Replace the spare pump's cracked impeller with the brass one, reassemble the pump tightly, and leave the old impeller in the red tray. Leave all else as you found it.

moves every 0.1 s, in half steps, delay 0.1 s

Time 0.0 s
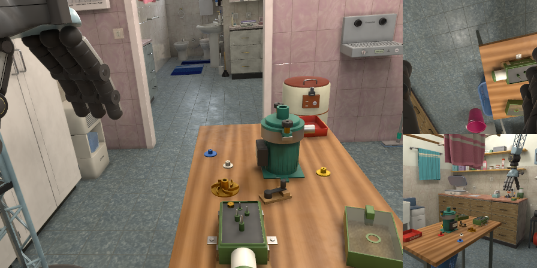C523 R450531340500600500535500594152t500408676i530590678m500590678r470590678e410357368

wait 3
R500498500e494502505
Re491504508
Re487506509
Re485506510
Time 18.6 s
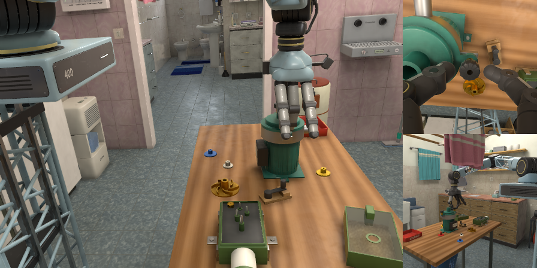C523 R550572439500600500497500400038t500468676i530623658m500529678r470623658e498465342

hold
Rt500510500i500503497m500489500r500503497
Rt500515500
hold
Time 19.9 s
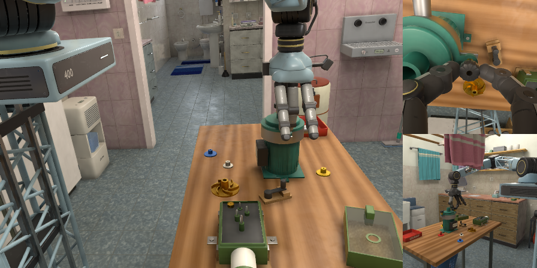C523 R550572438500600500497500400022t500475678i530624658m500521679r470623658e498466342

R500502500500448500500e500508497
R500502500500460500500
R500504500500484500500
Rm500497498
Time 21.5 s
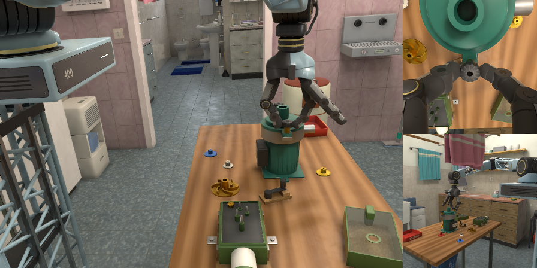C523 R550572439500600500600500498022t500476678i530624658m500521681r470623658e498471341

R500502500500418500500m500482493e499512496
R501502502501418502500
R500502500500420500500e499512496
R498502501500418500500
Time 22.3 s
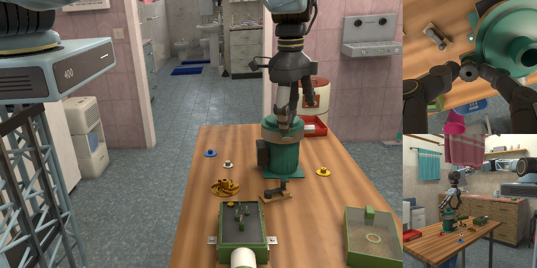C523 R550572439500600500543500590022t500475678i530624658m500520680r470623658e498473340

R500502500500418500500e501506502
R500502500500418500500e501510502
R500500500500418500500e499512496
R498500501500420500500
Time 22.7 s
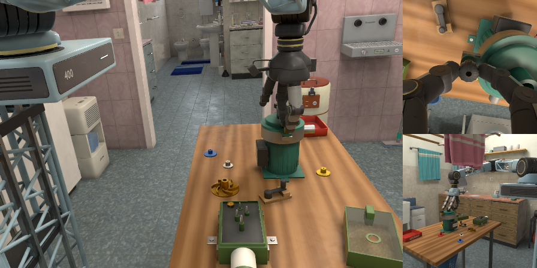C523 R550572439500600500476500597022t500475678i530624658m500520680r470623658e498475339

R500502503500420500500e501504502
R500502503500418500500e499510496
R500500500500418500500
R500500500500418500500e500502500
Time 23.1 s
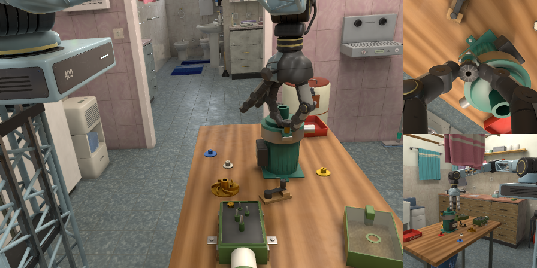C523 R549572439500600500424500566022t500475678i530624658m500520680r470623658e498476339

R498500501500420500500e499508498
R500500500501420502500e498512494
R500500500501418502500
R500500503500418500500e499504496
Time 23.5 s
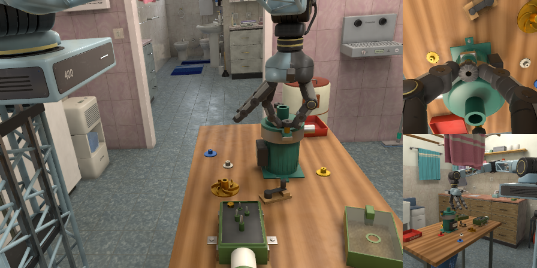C523 R549572438500600500401500510022t500475678i530624658m500520680r470624658e498477339

R500500503502420499500
R500500500500420500500e500508500
R500500500500418500500
R500500503500418500500e500504500
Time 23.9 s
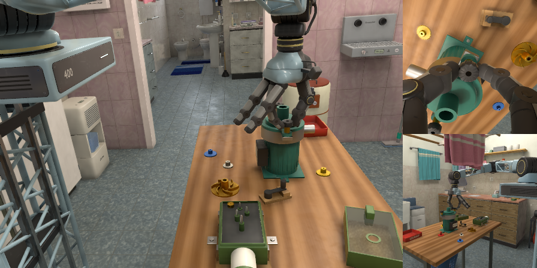C523 R550572438500600500413500451022t500475678i530624658m500520680r470624658e498478338

R498500501500418500500e500504500
R498500501500424500500
R498500501500454500500e500502500
R498500501500484500500
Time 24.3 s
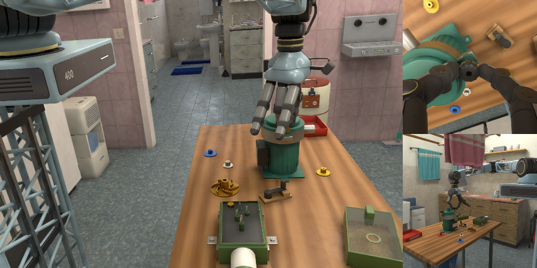C523 R550572438500600500446500416022t500475678i530624658m500520680r470624658e498478338

hold
hold
Rt500507498i500502498m500499498r500502498
R498500501501502502500t500502500i500501499m500499500r500501499
Rt500499500i500501500m500499500r500501500
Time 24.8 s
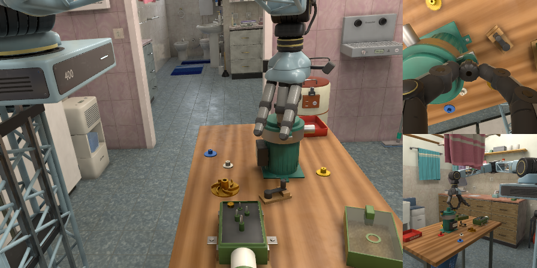C523 R550572438500600500448500414023t500475678i530624658m500522680r470624658e498478338

R497500500500506500500m500499500
R497500500500518500500t500498500i500501499r500501499
R500500500500534500500t500498500i500500501m500500499e501500502
R500500500500556500500t500496500i500501500m500502500e501502502
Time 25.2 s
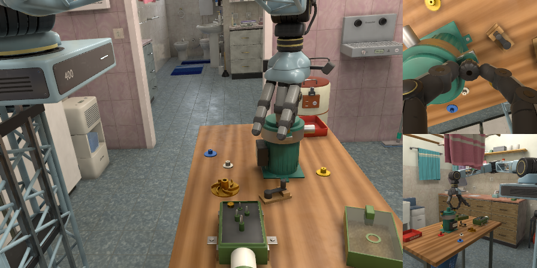C523 R549572438500600500441500419026t500474678i530624657m500522680r470624658e497478338

R500498500500574500500t500494499m500506499e500498500
R500498500500580500500t500494498m500508498e500498500
R500498500500580500500t500497498i500501499m500506498
R500498500500582500500m500503499r500501499e500496500
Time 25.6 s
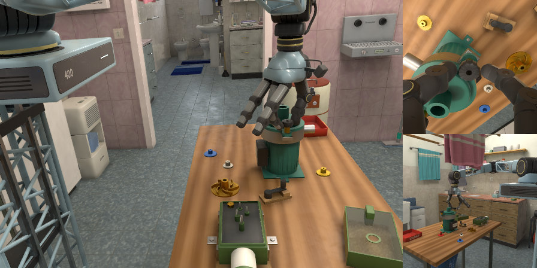C523 R549572439500600500408500461037t500468677i530624658m500528679r470624658e498477338

R500498500500582500500t500501499m500500499
R500498500500580500500m500499500e500498500
R500498500500580500500
R500498500500582500500e500498500
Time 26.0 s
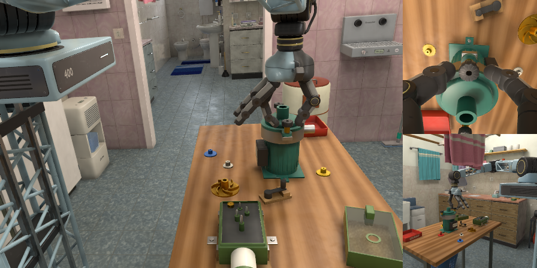C523 R550572438500600500401500514038t500468676i530624657m500529678r470625657e498476338

R500498500500582500500
R500500500501580502500e501492504
R501498502500580500500e501494504
R500498500500582500500e500500500
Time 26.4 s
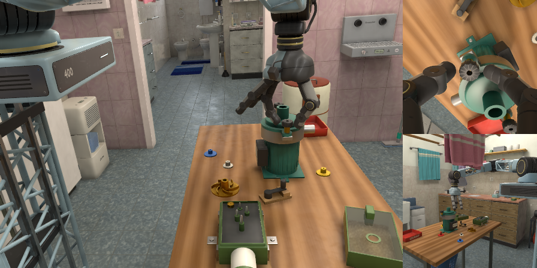C523 R550572438500600500432500574037t500469676i530624657m500529678r470625657e498475339

R500498500500582500500
R500500500500580500500e500494500
R500500500500580500500
R500498500500580500500e500494503
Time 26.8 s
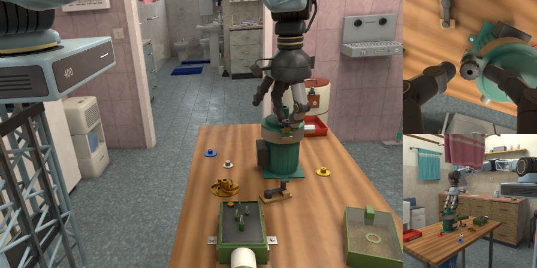C523 R550571439500600500480500598037t500469676i530624657m500529678r470625657e498474339

R500498500500582500500e499498498
R500500500500582500500
R500500500500580500500e500494500
R498500501500580500500
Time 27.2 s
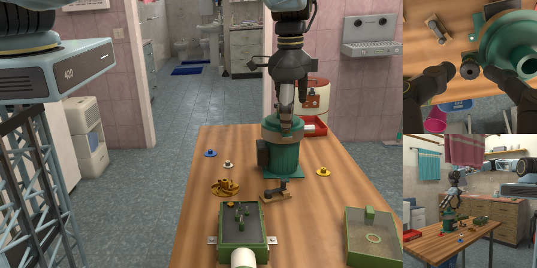C523 R550571438500600499547500588037t500469676i530624657m500529678r470625657e498472340

R500502500501582502500e499494498
R500500500500582500500e499494498
R500500500500580500500
R500500500500580500500e500492503
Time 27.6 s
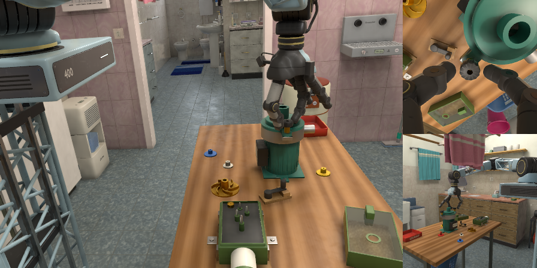C523 R550571438500600500585500552037t500469676i530624657m500529678r470625657e498471340

R500500500500580500500
R500500500500582500500e501492504
R500500500500582500500e500496500
R500502500500580500500
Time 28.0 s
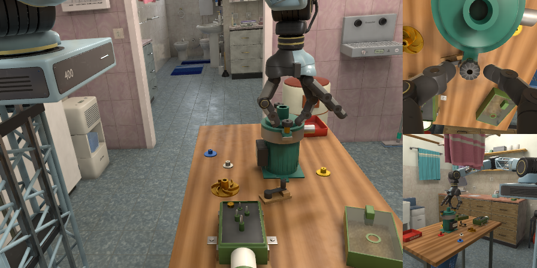C523 R550571439500600500600500494037t500469676i530624657m500529678r470625657e498468341

R500502500500580500500e500490503
R498502501500582500500e501494504
R500502500500582500500e501492504
R502500499500580500500e500490503
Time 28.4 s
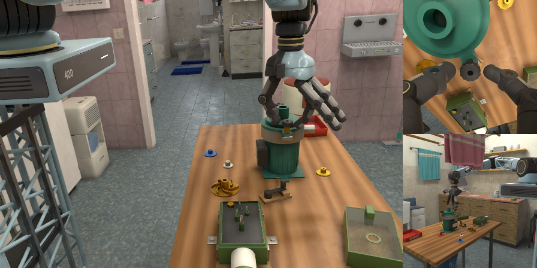C523 R550572439500600500573500432037t500469676i530624657m500529678r470625657e498466342

R500500500500580500500e500490503
R500502500500582500500e501490504
R500502500500582500500e501490504
R500502500500580500500e500490503
